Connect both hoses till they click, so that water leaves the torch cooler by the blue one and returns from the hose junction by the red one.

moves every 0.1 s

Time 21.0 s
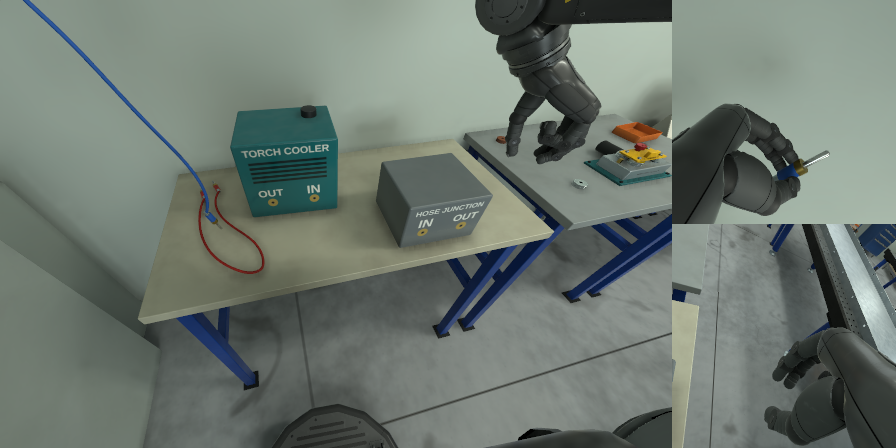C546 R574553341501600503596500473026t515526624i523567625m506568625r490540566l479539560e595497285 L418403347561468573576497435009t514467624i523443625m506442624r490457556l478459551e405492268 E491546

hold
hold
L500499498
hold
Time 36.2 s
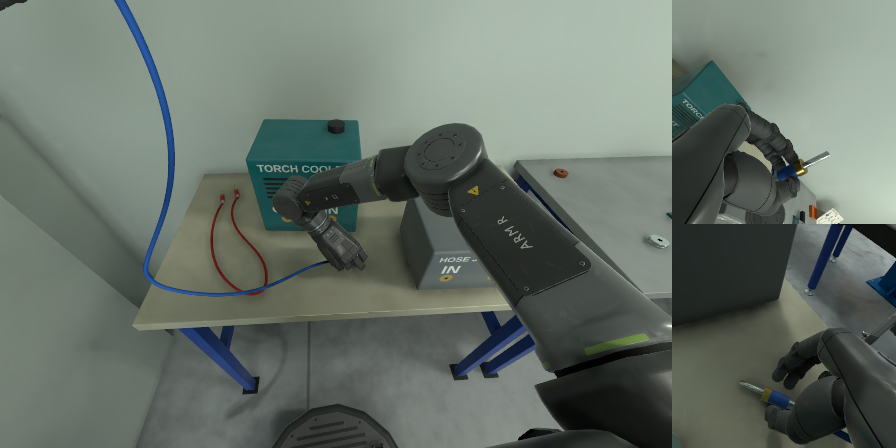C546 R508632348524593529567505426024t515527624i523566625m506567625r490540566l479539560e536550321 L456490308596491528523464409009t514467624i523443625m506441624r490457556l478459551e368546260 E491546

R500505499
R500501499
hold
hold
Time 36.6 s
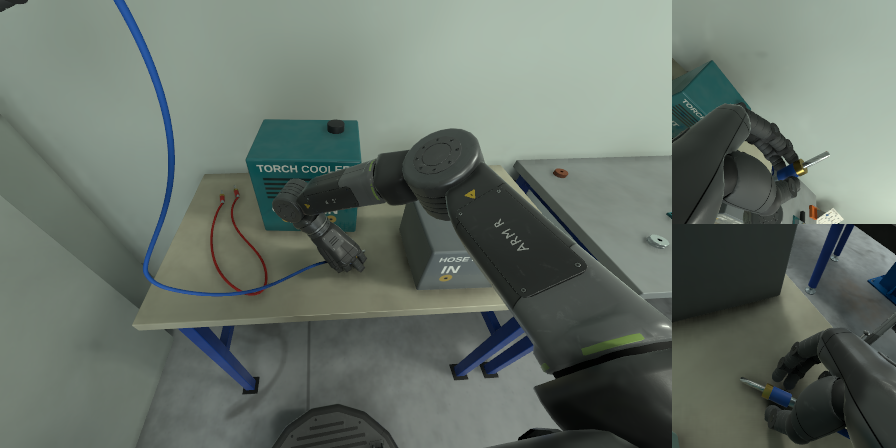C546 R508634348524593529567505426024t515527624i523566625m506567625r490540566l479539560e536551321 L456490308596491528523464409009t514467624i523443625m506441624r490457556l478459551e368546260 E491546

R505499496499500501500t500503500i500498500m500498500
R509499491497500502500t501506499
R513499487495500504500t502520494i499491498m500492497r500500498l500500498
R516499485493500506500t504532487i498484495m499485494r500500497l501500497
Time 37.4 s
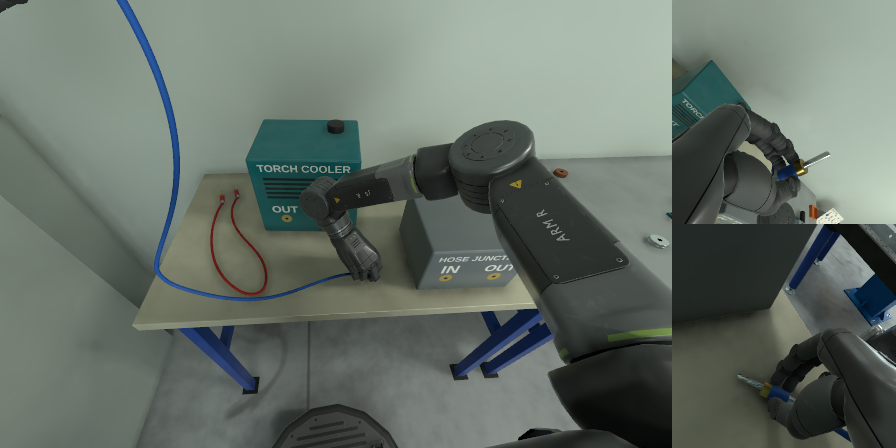C546 R516634339510599510567501426015t515533624i523562625m506563626r490540565l479539559e552550323 L456490308596491528523464409009t514467624i524443625m506441625r490457556l478459551e368546260 E491546

R507502495493500507500t499494501i501502501r500500501l500500501
R505501496495500505500t500501500
Ri500499500
Rt501504499
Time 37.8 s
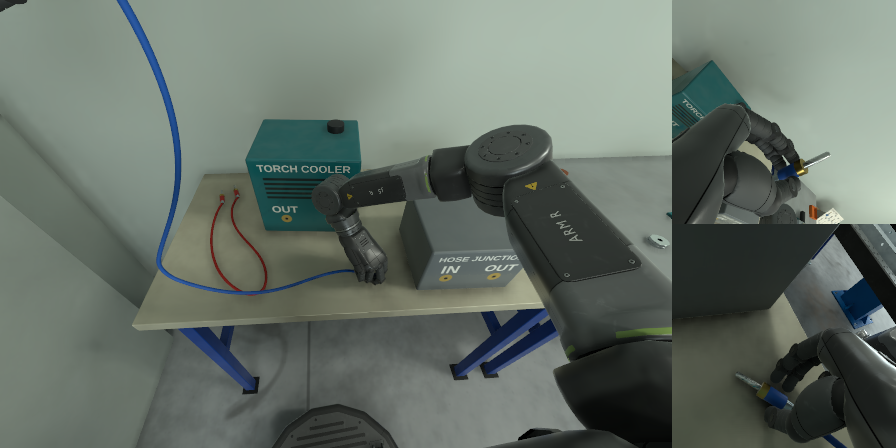C546 R518635337502600503567500426022t514527625i524564626m507563625r490540566l479539560e557551323 L456490308596491528523464409009t514467624i524443625m506441625r490457556l478459551e368546260 E491546

R501501499499500500500t501504499
hold
Rt500502499m500502500
hold
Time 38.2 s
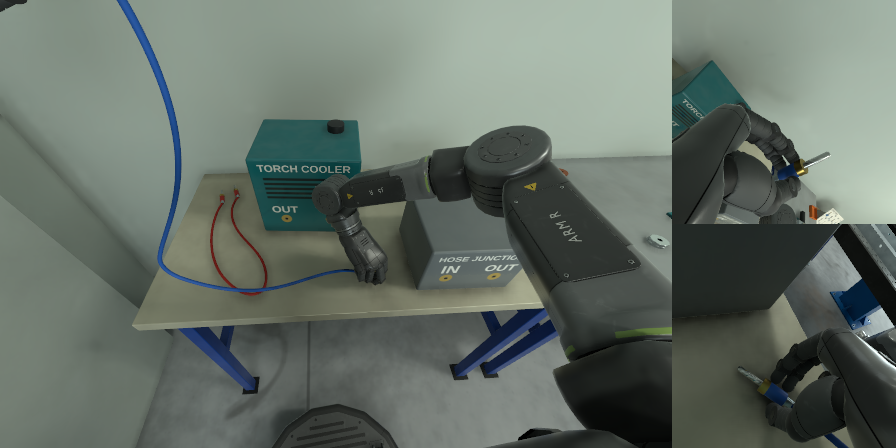C546 R518635337502600502567500426019t515530624i524564626m507563625r490540566l479539560e557551323 L456490308596491528523464409009t514467624i524443625m506441625r490457556l478459551e368546260 E491546

Rt500502500
Rt500500501m499501501
R502500500t500499501
R502501501501503500500
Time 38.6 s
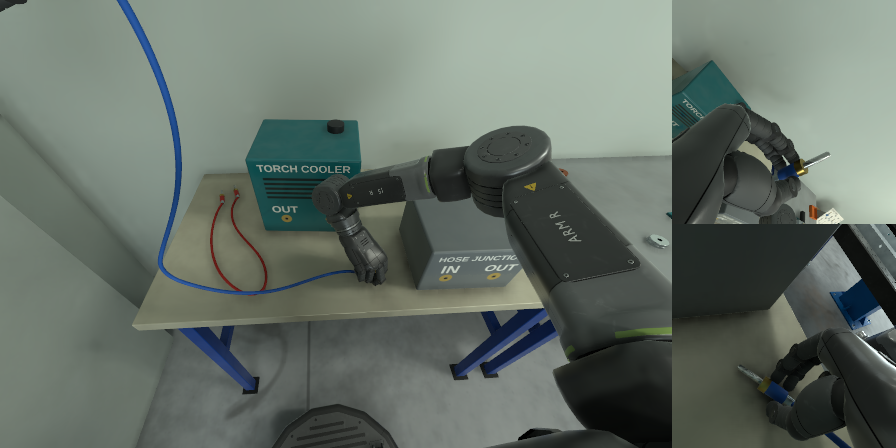C546 R518635337502600502567500426017t515532624i524564626m506564625r490540566l479539560e557551323 L456490308596491528523464409009t514467624i524443625m506441625r490457556l478459551e368546260 E491546

R503501502501506500500t500498500
R503501502
Rt500498500m501500500
hold
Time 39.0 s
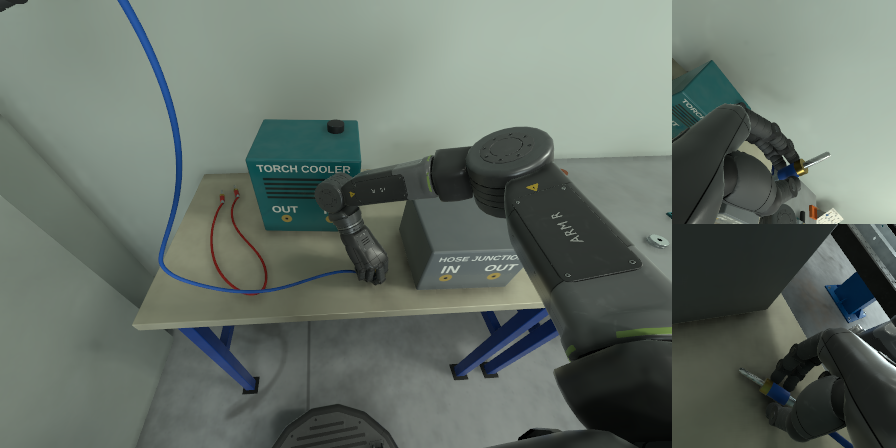C546 R518635338502600502563500422019t515530624i524564626m506564625r490540566l479539560e557551323 L456490308596491528523464409009t514467624i524443625m506441625r490457556l478459551e368546260 E491546

hold
Rt501502500i500496500m500497500
Rt500504500i500494500m500495500
Ri500494500
R501501501t500504500i500493499m500495500
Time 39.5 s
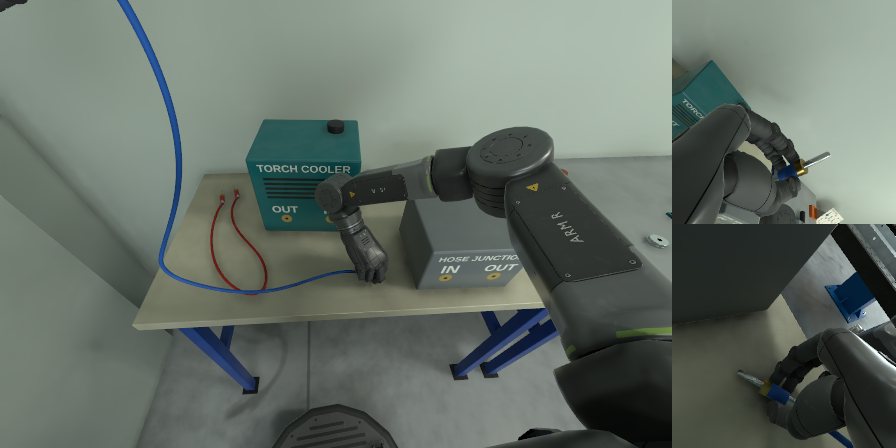C546 R519635338503600502563500422013t515532624i524561626m506560625r490540566l479539560e557551323 L456490308596491528523464409009t514467624i524443625m506441625r490457556l478459551e368546260 E491546

Rt500499500i499498499m500495500
Rt501502500i499497499m500499500
Rt501511497i498494498m500497498r500500498l500500499
Rt502519494i498490497m499494497r500500497l501500497 Lt504480493m499509496
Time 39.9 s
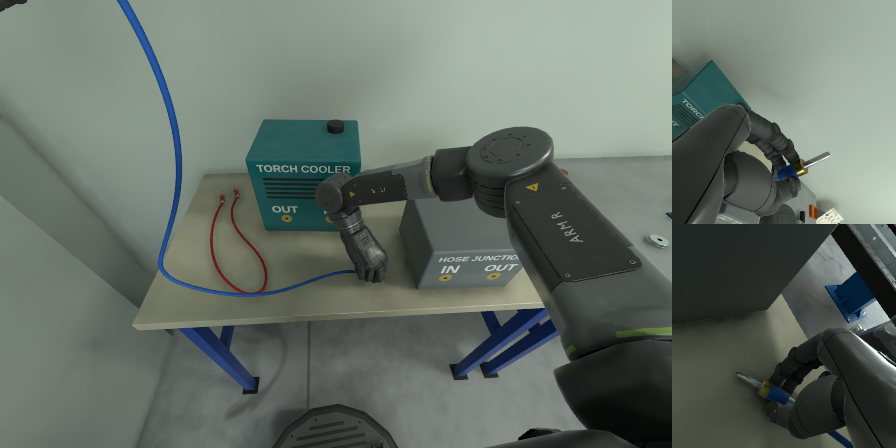C546 R518635338502600502563500422011t514532625i524559626m506558625r490540566l478539560e557551323 L456490308596491528523464409009t514467624i524443625m506441625r490457556l478459551e368546260 E491546

R501500500t503523491i498488496m499491495
R502496500t503522492r500500497l501501497
R501491500i498488496m500491496r500500497l501500497
R501483499r500500497l500500498
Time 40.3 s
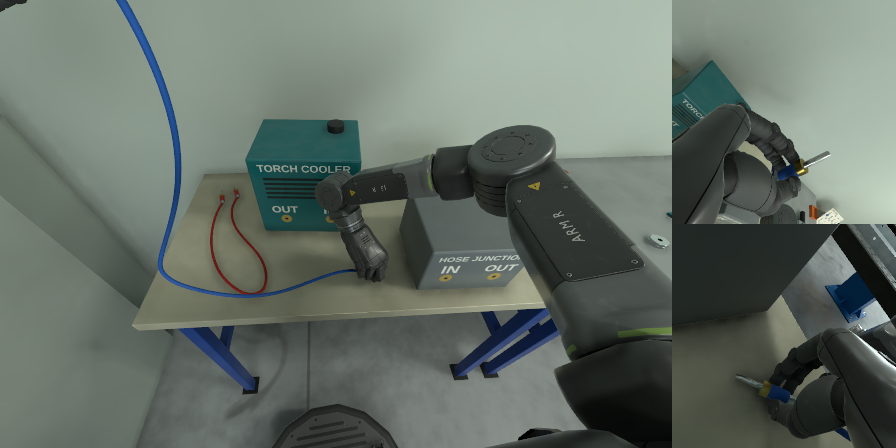C547 R518634338502600502563500422009t514534624i524558626m506558625r491540562l479540556e558550323 L456490308596491528523464409010t515467624i524443625m506441625r490457556l478459551e368546260 E491546

R501480499r500500497l500500498
R501486499
Rr500501497l500501498
hold
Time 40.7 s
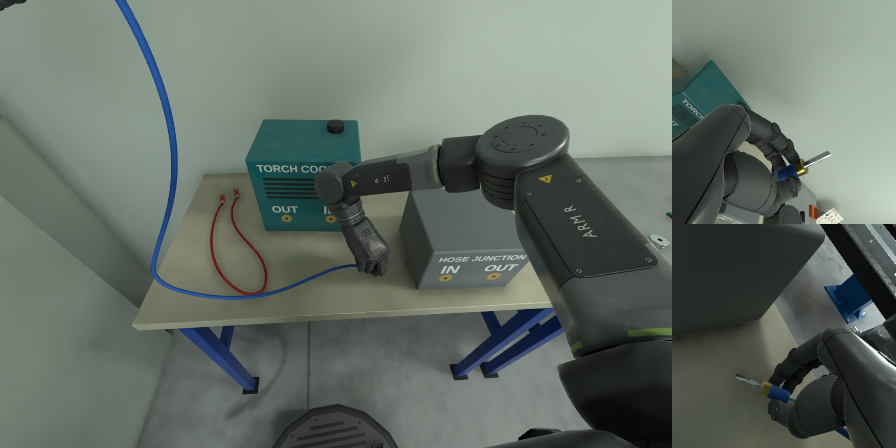C546 R518628338503600502563500422009t514534624i524558626m507558625r491540559l479540553e559547323 L456490307596491528523464409010t515467624i524443625m506441625r490457556l478459551e368546260 E491546

hold
Rr499501499l500501498
hold
hold
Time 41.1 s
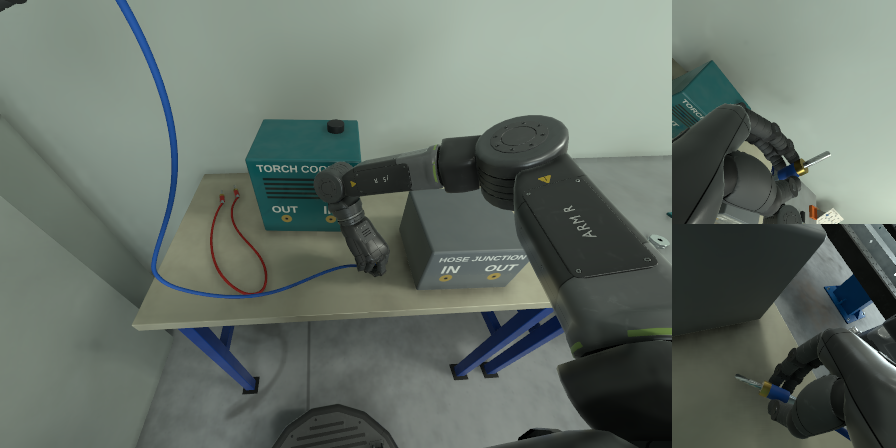C547 R518628338503600502563500422009t514534624i524558626m507558625r490541557l478541551e559547323 L456490308596491528523464409010t515467624i524443625m506441625r490457556l478459551e368546260 E491546

Rr500501499
hold
hold
hold
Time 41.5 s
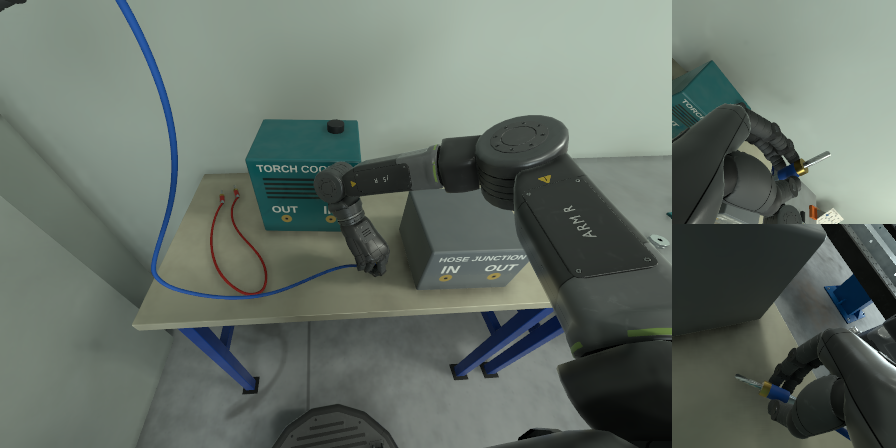C546 R518628338503600502563500422009t514534624i524558626m507558625r490542556l478541551e559547323 L456490308596491528523464409010t515467624i524443625m506441625r490457556l478459551e368546260 E491546

hold
R505496495501497504500 L507511500499500501500
R509493490501493508500 L513526501497501503500
R510489484501489513500 L519541503492503506500
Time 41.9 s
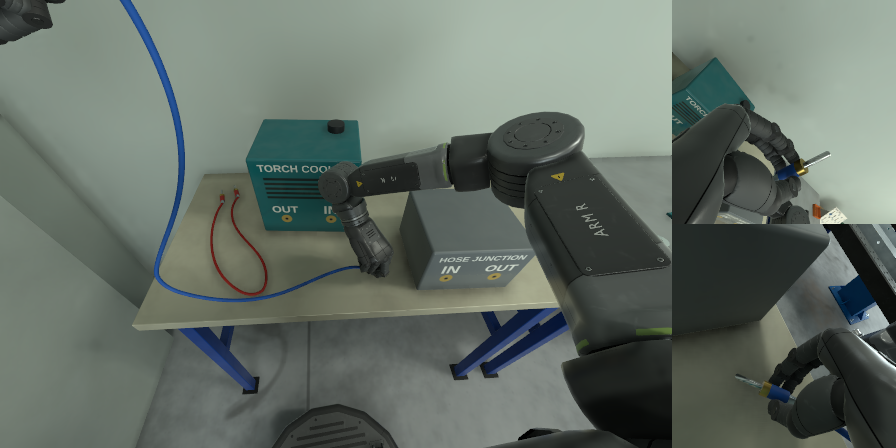C547 R520627336497600503566504425009t514534624i524558626m507558625r490542556l478541551e564546322 L458495308596493528523463410010t515467624i524443625m506441625r490457556l478459551e368548260 E491546

R508487479502487516500 L524549505488505510500
R507486474503487518500 L526554507486505512500
R508488472504488519500 L526554507486505513500
R512491471505489520500e552494478 L526554506486504512500
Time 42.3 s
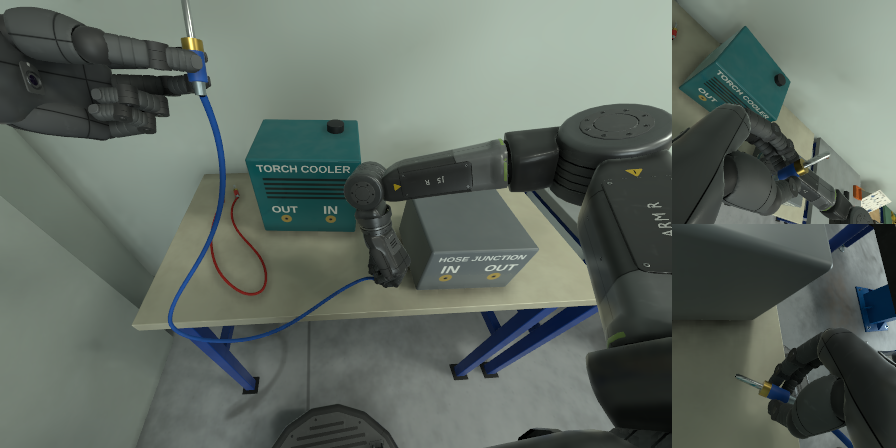C546 R521622327472596505575525439009t514534624i524558626m507558625r490542556l478541551e581541317 L468518311597512521524450417009t515467624i524443625m506441625r490457556l478459551e370551265 E491546

R518493470505490520500e555497472 L526554506487504512500
R526496469506490521500 L525555505487503512500
R532499471507491521500 L525555505488503511500
R538502473508492521500 L524555504489502510500
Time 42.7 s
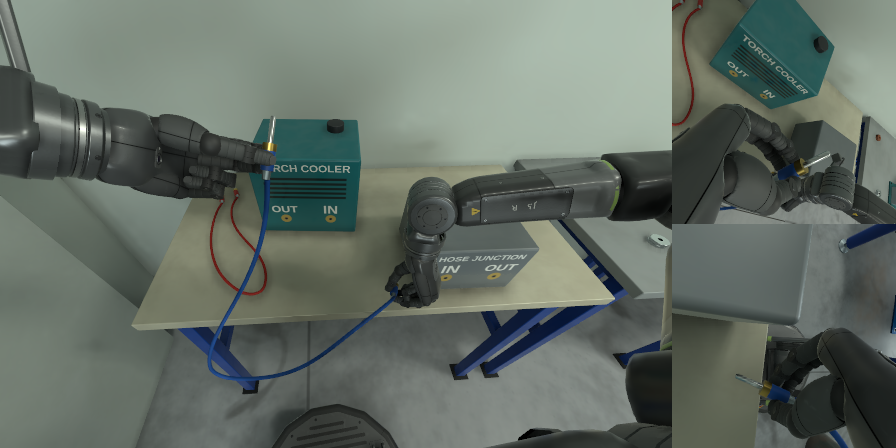C547 R530620315444582508571553454009t514534624i524558626m507558625r490542556l478541551e607542301 L478542313594531511529440426009t515467624i524443625m506441625r490457556l478459551e376555274 E491546

R543504475508493520500 L523557503490502510500
R545506480509494520500 L521556502490501510500
R545507485511494520500 L521557503490501509500
R543508492511495519500 L520557503491500508500
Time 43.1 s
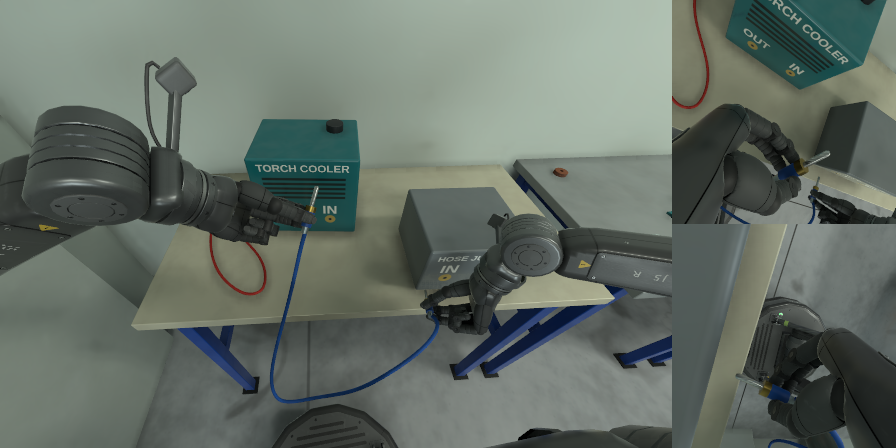C546 R547622307421561511555578469009t514534624i524558626m507558625r490542556l478541551e630552264 L487567315589545504536434434010t515467624i525443625m506441625r490457556l478459551e384562282 E491546

R537508498511496517500t504521492m499490495r500501500l500501500 L519555503492500508500
R528507504511496515500 L517551503494500507500
R519505508510496513500 L515545503495500505500
R510502510508497510500 L511534503
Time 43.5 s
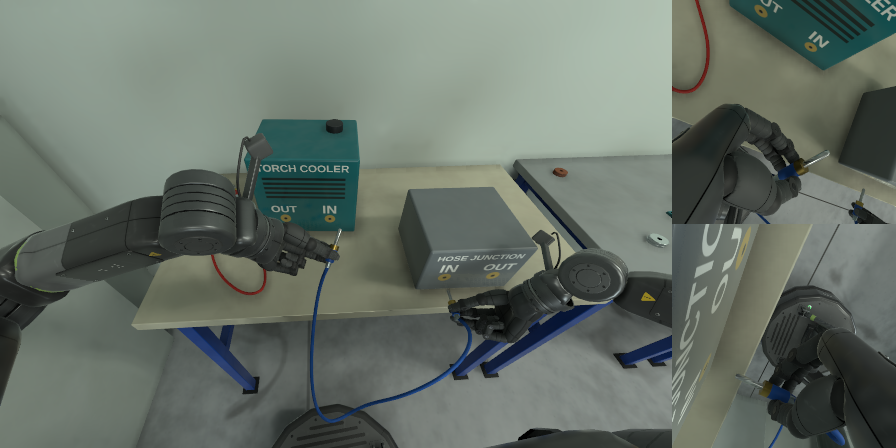C546 R559624308409539514537592485009t514534624i524558626m507558625r490543556l478542551e633554243 L495589316585553499542431440010t515467624i525443625m506441625r490457556l478459551e391571287 E491546

R504501509506499508500 L507524502
R501500505504499504500 L503511501
L500503500
hold
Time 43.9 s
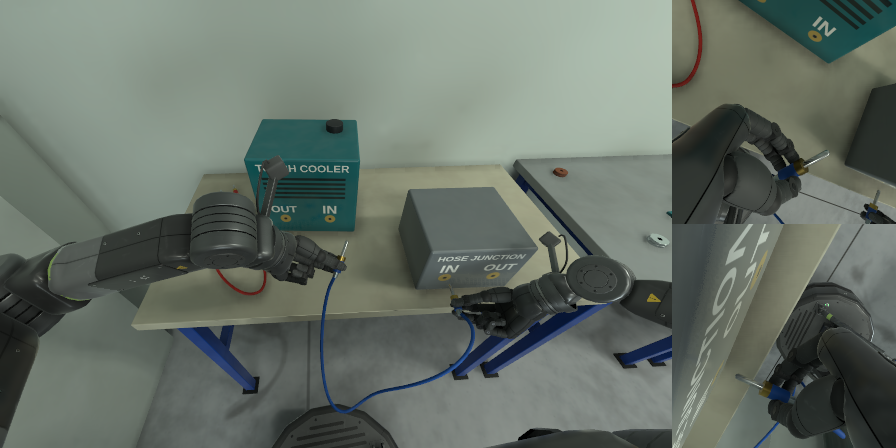C546 R560624310406531515530595492009t514534624i524558626m507558625r490543556l478542551e633555241 L497596316584554498542431441010t515467624i525443625m506441625r490457556l478459551e393575287 E491546

hold
hold
hold
R498499500 L498499501
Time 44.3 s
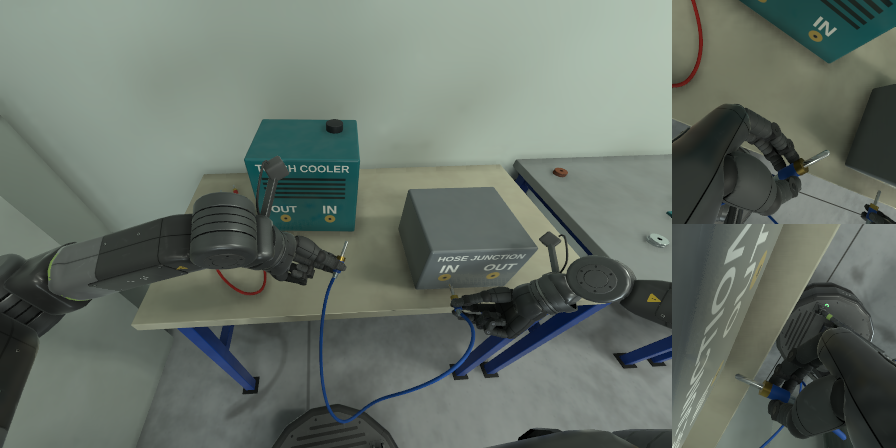C546 R560624310406532515531595492009t514534624i524558626m507558625r490543556l478542551e633555241 L497596316584554498543431441010t515467624i525443625m506441625r490457556l478459551e393575287 E491546

R497499501 L497499501
L497499501
R498499500
Li497511495
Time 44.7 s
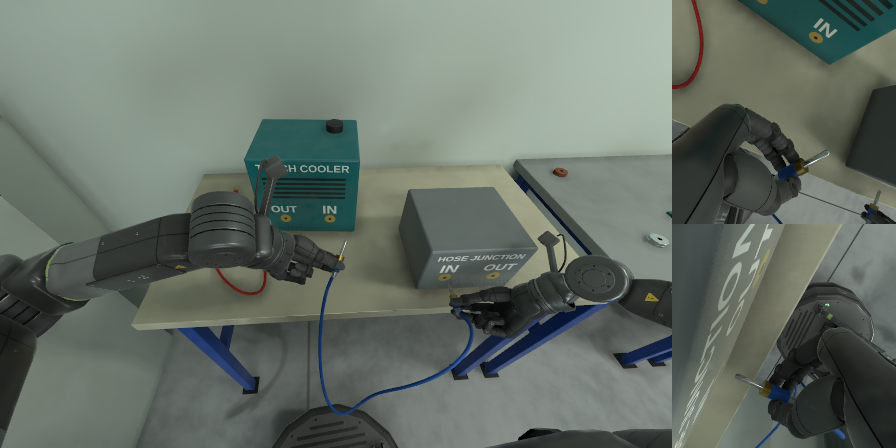C546 R560624310406532515531595492009t514534624i524558626m507558625r490543556l478542551e633555242 L496596316584554498542431441010t515467624i525443625m506441625r490457556l478459551e393575287 E491546

hold
hold
hold
R499499502499500500500
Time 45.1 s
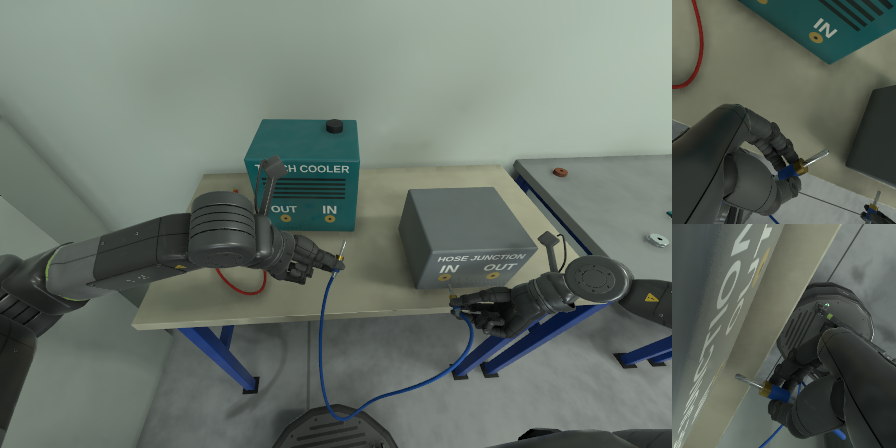C546 R560624310406532515531595492009t514534624i524558626m507558625r490543556l478542551e633555242 L496596316584554498543431441009t515467624i524443624m506441624r490457556l478459551e393575287 E491546

R498499504498500500500
R498499506498499501500
R498499506498499501500
R499500505
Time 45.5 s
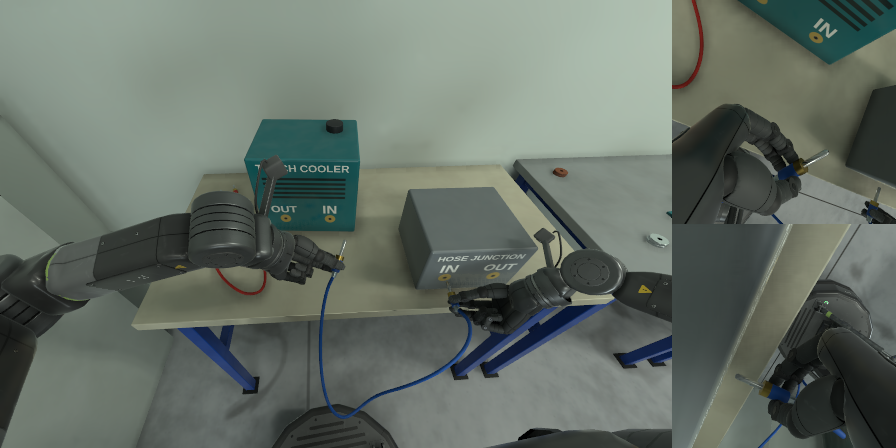C546 R560624312406531513530595489009t514534624i524558626m507558625r490543556l478542551e633554245 L496596316584554498543431441009t515467624i524443624m506441624r490457556l478459551e393575287 E491546

R498499505498500500500
R499499504
R499499503
R499499503
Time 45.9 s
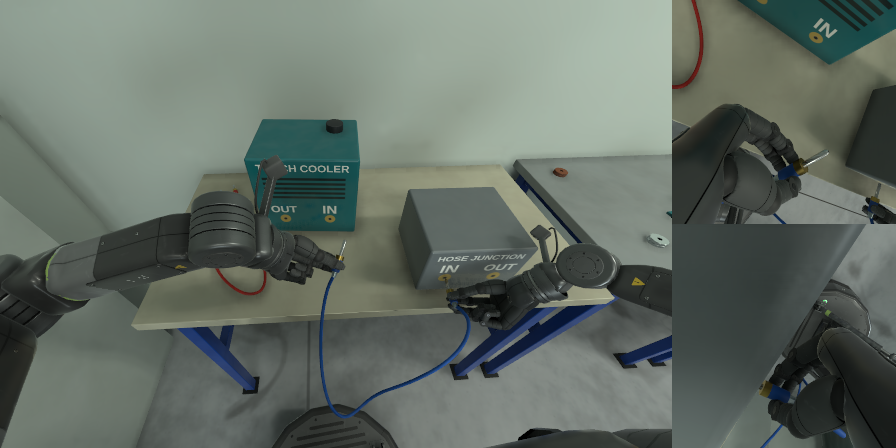C546 R559624314406531513530595487009t514534624i524558626m507558625r490543556l478542551e633554248 L496596316584554498543431441009t515467624i524443624m506441624r490457556l478459551e393575287 E491546

R499499503
R499499503
R499499503t506521492i498489496m499489494 Lt502480493i498510496
R499499504
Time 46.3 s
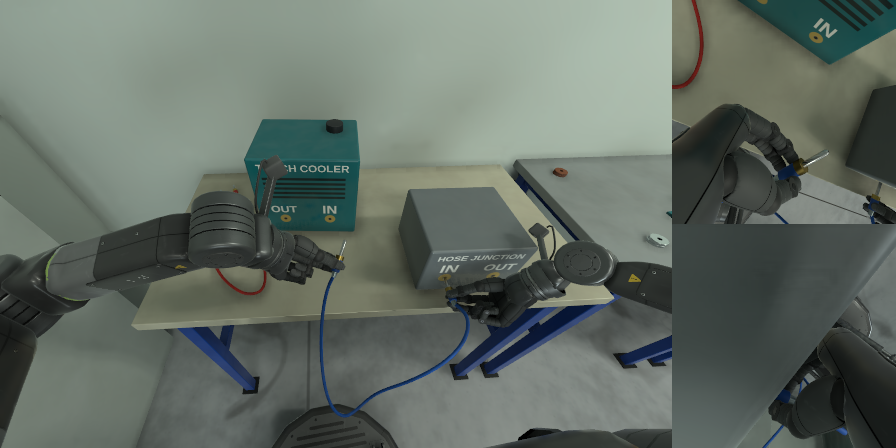C546 R559624315406531513530595488008t514534624i524557626m507558625r490543556l478542551e633554249 L496596316584554498543431441009t515467624i524443624m506441624r490457556l478459551e393575287 E491546

R499499505
R499499505
R499499505
R499499505
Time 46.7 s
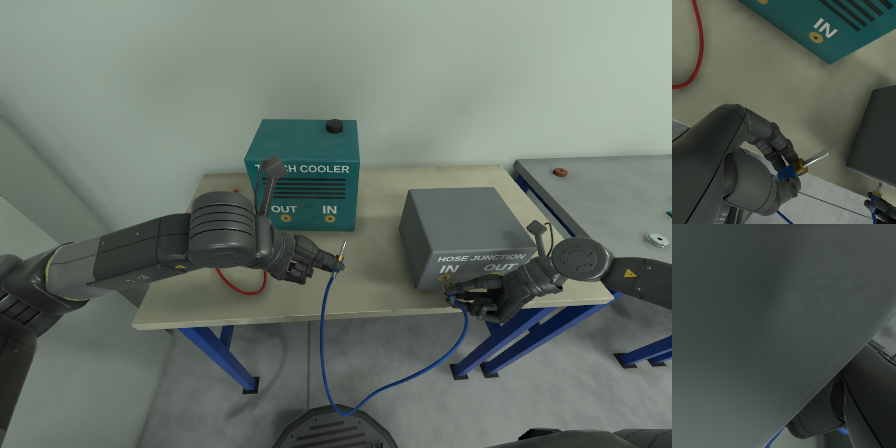C546 R559624317406531513530595488008t514534624i524557626m507558625r490543556l478542551e633554251 L496596316584554498543431441009t515467624i524443624m506441625r490457556l478459551e393575287 E491546

R499499506
R499499507
R499499508
hold
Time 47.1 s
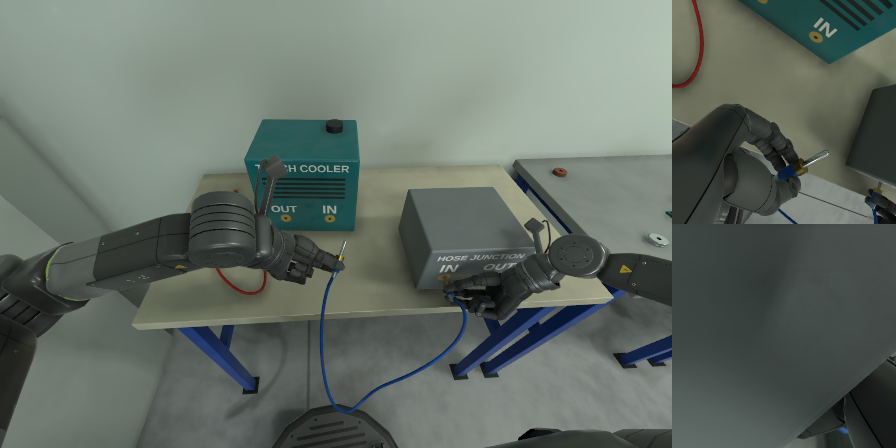C546 R559625319406531513530595488008t513534624i524557626m507559625r490543556l478542551e632554253 L497596316584554498543431441009t515467624i524443624m506441625r490457556l478459551e393575287 E491546

hold
hold
hold
Rt508521492i498490496m498488494
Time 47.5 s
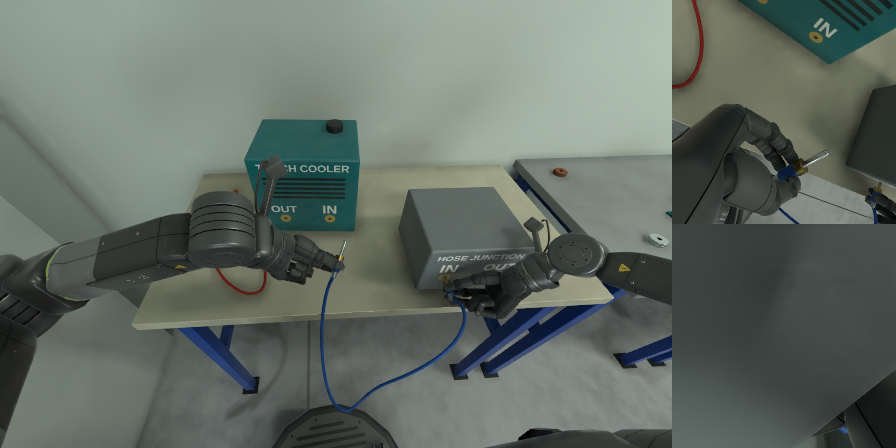C546 R559625319406531513530595488008t513534624i524557626m507559625r490543556l478542551e632554253 L497596316584554498542431441009t515467624i524443624m506441625r490457556l478459551e393575287 E491546

Rt506516495i498493497m499491496
R499499501t502505499i499498500m500497499
R500499500t500499500i500501500m501500500
Rt500499500i500501500m501501500
R502498499t500499500i500502500m500502500
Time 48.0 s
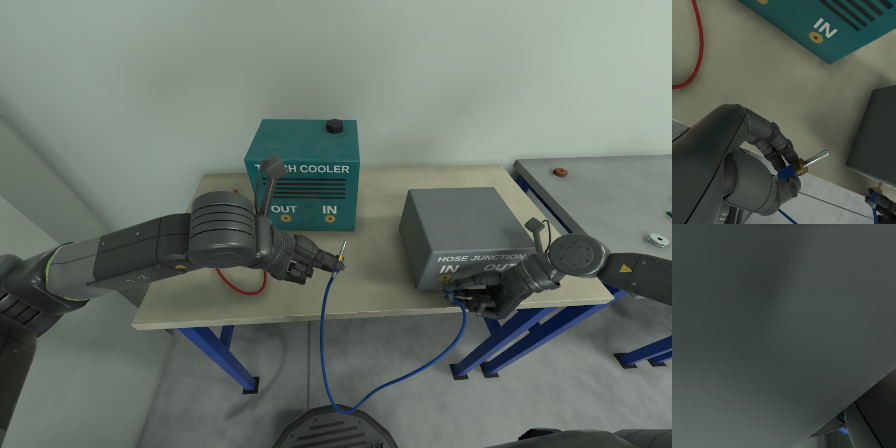C546 R559625319406531513530595488012t513532624i524559626m507560626r490543556l478542551e632554253 L497596316584554498542431441009t515467624i524443624m506441625r490457556l478459551e393575287 E491546

R507496499t500498500i500502500m500502500
R513495498t501495499i500506499m500504499r500499501l500499501
R522492496t501497500m500504499r500498504
R528488495500499500500t502498500i500504500m500502500r500499503l500499504 L498500500
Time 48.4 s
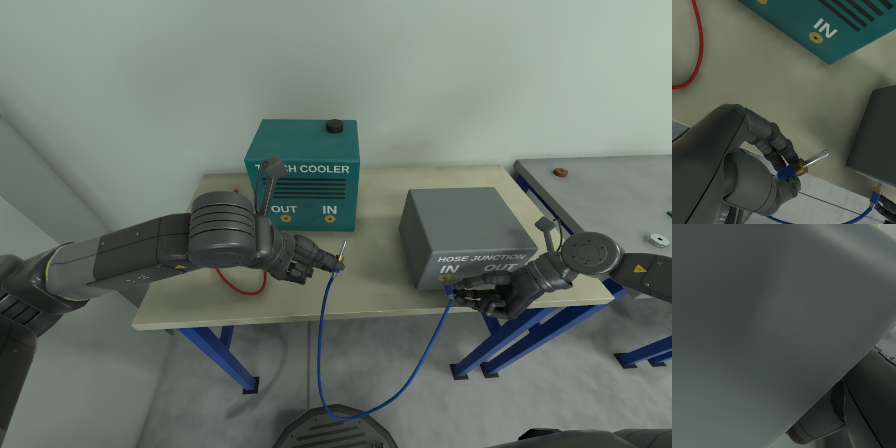C546 R565623318406531513530595488020t513529624i524564625m507564625r490542558l478541552e633554248 L497596316584554498542431441009t514467624i524443624m506441625r490457556l478459551e393575287 E491546

R524483495503496498500m499500500r500499507l501498506 L495502504
R512478495507491496500 L491505508
R499468493511486493500l500500503 L488506510499500500500
R489459490513482491500r500500502l500500502 L487506512499499499500
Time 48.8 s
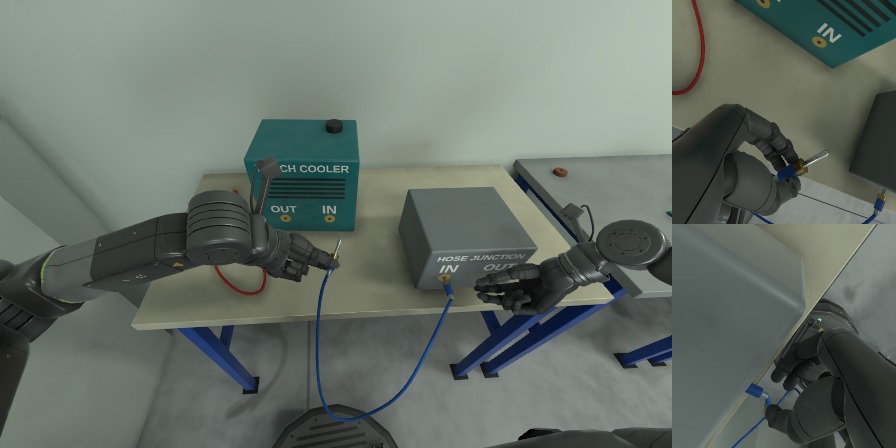C546 R571614315407536505536593500022t515528624i524565626m506565625r490541564l478540557e633554240 L494598319584554498543431441009t514467624i524443624m506441625r490457556l478459551e391575285 E491546

R478455489514480490500r500500502e499504496 L484504515498498498500
R470454490514479490500 L480502519496497496500
R462455494514479490500l501500501 L478501520494497495500
R456458499514479490500 L477502521494497495500
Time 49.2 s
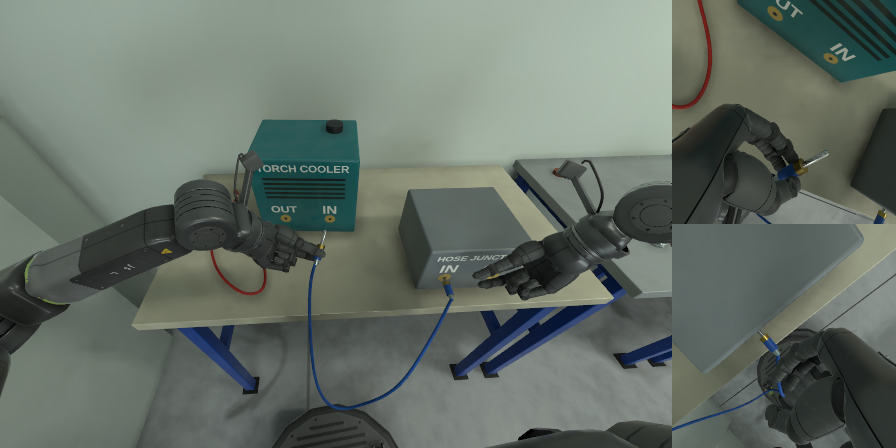C546 R563598311413548489544586527022t515528624i524565626m506565625r490541566l478539559e633555243 L488599325586550498541427446009t514467624i524443624m506441625r490457556l478459551e386576281 E491546

R451462506514479490500 L477503520493497495500
R448465512513479489500 L477505519492497496500
R446469518513480489500 L477506519492497496500
R445472524512480490500e469466573 L478507518492497496500
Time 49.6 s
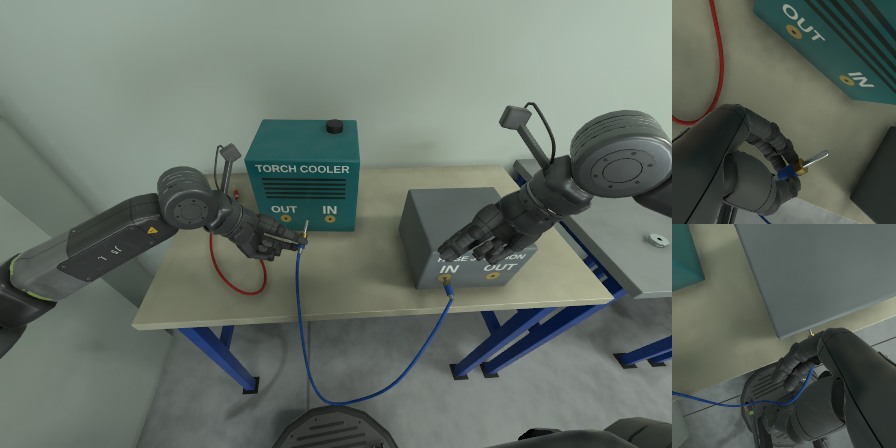C546 R541582315430567475544568559022t515528624i524565626m506565625r490541566l479540559e628546269 L478601334590544497538418457009t514467624i524443624m506441625r490457556l478459551e383576277 E491546

R445476530512479490500e459464570 L479511517491496496500
R446480534512479489500e452468564 L480515515491496497500
R447484538513479489500e447471556 L481518514491497497500
R448487542512480490500 L482518513490497497500
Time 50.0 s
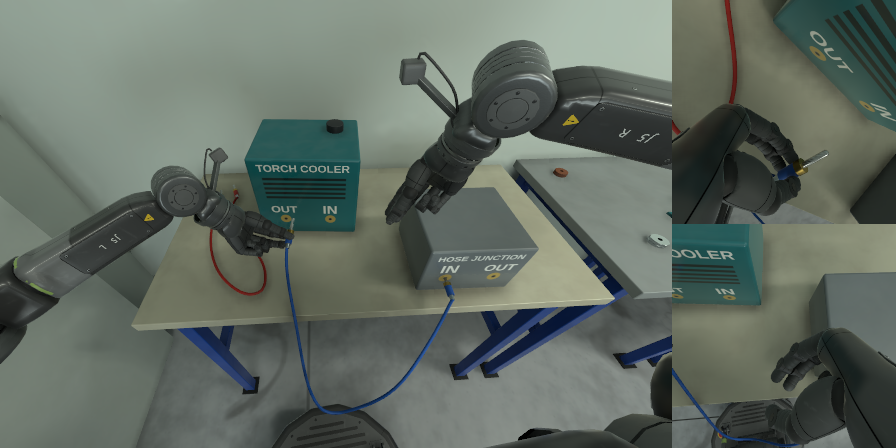C547 R519574329451582469531549581022t515528624i524565626m506565625r490541566l479540559e609532296 L470607341592538496535411470009t514467624i524443624m506441625r490457556l478459551e383578276 E491546

R451491544512480490500 L485520512490497498500
R453493546512480490500 L488521512489497498500
R455494548512479490500 L490522512489496499500
R456495549512479490500 L490521512489496499500
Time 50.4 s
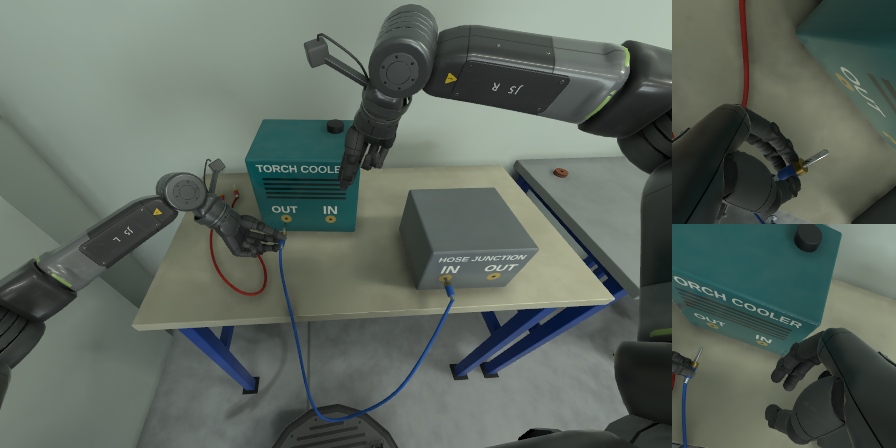C547 R500571348473592472510532594022t515528624i524565626m506565625r490541566l479540559e585526311 L464616347594534495534407487009t515467624i524443624m506441625r490457556l478459551e387581278 E491546

R458497548511479490500 L492517511490497499500
R460497547512479490500e443496514 L495512510491497499500
R462495544512479490500 L497509510492497500500
R464493540512478490500 L498509510493498500500
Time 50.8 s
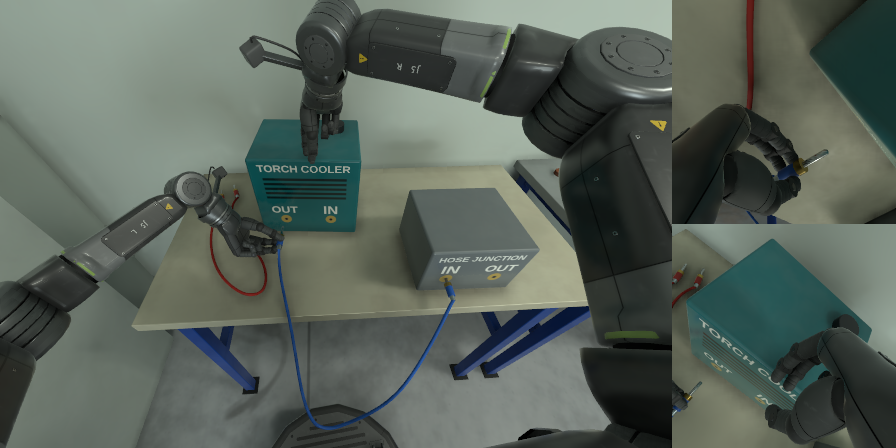C547 R483569368496598482484517597022t515528624i524565626m506565625r490541566l479540559e561524318 L462623351594532494532405501009t515467624i523443624m506441625r490457556l478459551e392582282 E491546

R470494533511480491500 L498506508494498500500t501480493m500509496
R475493525510483493500 L499502506495499500500
R483493517508487495500 L501499505496499500500
R490494510505491497500 L502500505497499500500
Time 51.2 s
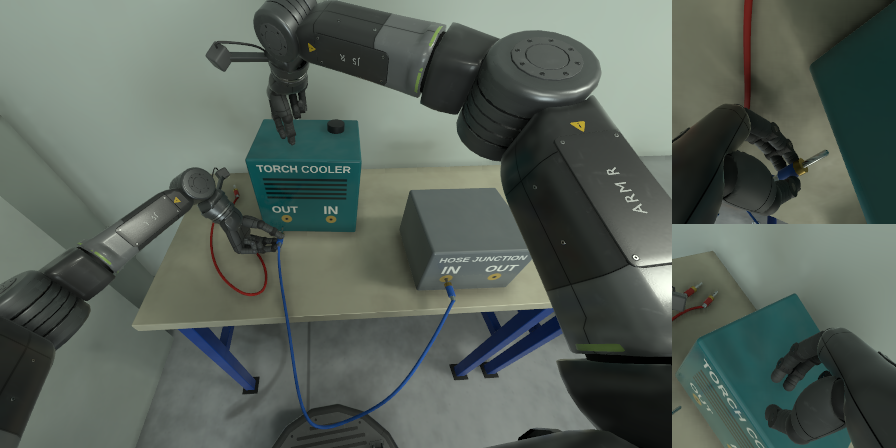C547 R472567379509599494463509592022t515528624i524565626m506565625r490541566l479540559e544525318 L461625354595531493532406509009t514467624i523443624m506441625r490457556l478459551e397581285 E491546

R497497505503495498500 L502500503498499500500
R500499501
hold
hold
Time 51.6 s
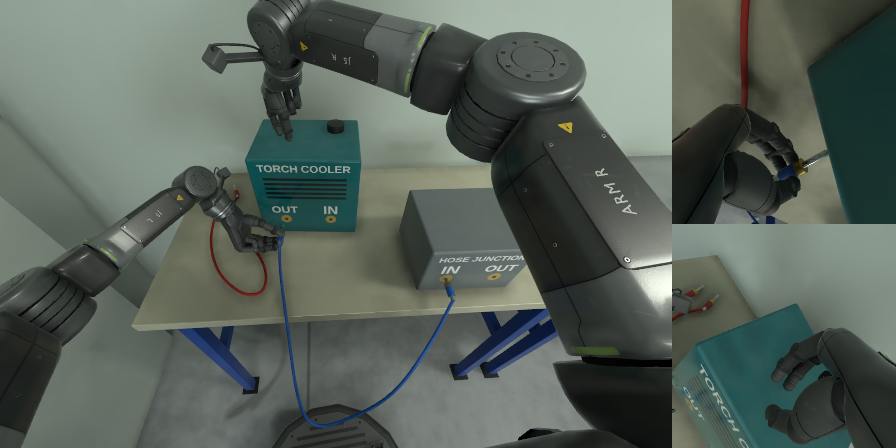C547 R470566381512599498457507590022t515528624i524565626m506565625r490541566l479540559e542526318 L461625356595531494531406512009t514467624i523443624m507441625r490457556l478459551e398581286 E491546

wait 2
R502498499
R503498499 L502499498
R503498498
hold
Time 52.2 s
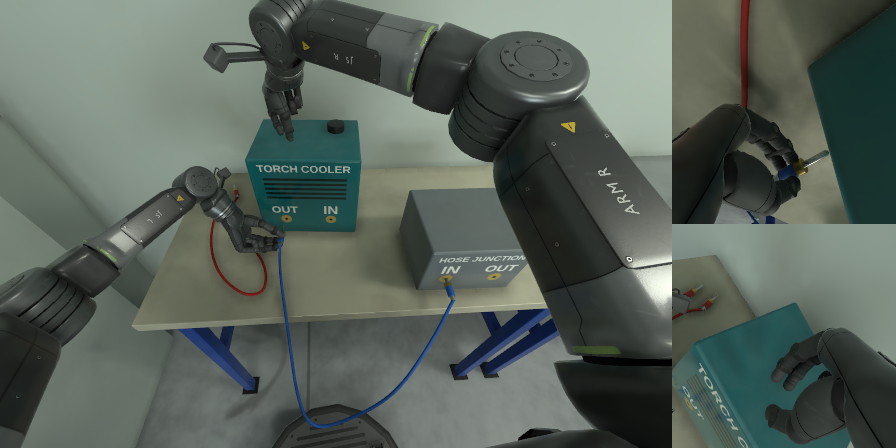C547 R471566381512599498457507590022t515528624i524565626m506565625r490541566l479540559e542525318 L462625355595531494531406512009t514467624i523443624m507441625r490457556l478459551e398581286 E491546

hold
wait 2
L501498501500501500500
L502498504
L503499505501501500500
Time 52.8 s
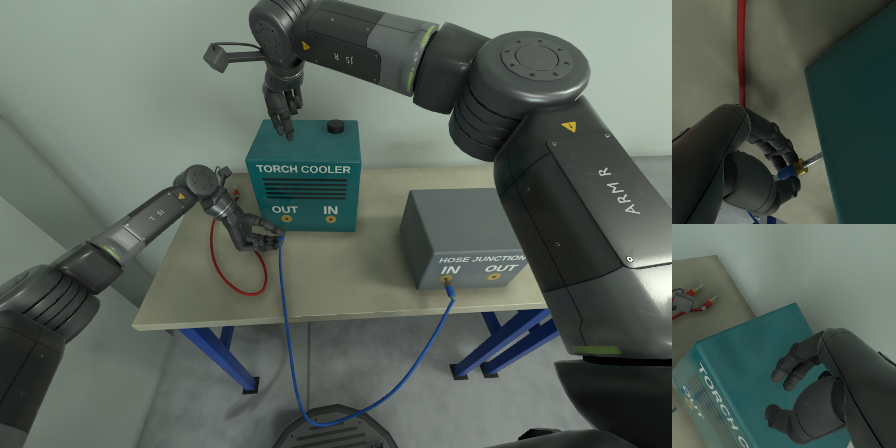C547 R471566381512599498457507590022t515528624i524565626m506565625r490541566l479540559e543525318 L462625357595531493531406512009t514467624i523443624m507441625r490457556l478459551e399581287 E491546

L503499505501502500500
L502498505
L501498505
L502499505501501500500i498509497m499510496
